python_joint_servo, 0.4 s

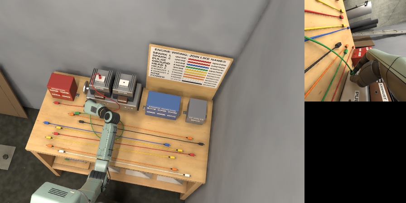R joints -8 23 82 51 -71 -106, 709 247 55, 62 25 -74, -19 97 17, 0, tips 21 44 148, 22 70 150, 8 54 75, -14 52 67. Torso joints 588. Base. Camera 36 -247 1746, 43 8 -90, 30 -95 6
arm.servo_j([-0.133, 0.398, 1.439, 0.882, -1.232, -1.857])
arm.gripper.move(0.000)
arm.move_thumb(0.021, 0.044, 0.148)
arm.move_index(0.022, 0.070, 0.150)
arm.move_middle(0.008, 0.054, 0.075)
arm.move_ring(-0.014, 0.052, 0.067)
torso.move(0.588)
base.move(0.000, 0.000, 0.000)

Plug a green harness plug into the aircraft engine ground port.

arm.servo_j([-0.133, 0.428, 1.387, 0.885, -1.210, -1.876])
arm.move_thumb(0.024, 0.078, 0.132)
arm.move_index(0.028, 0.035, 0.133)
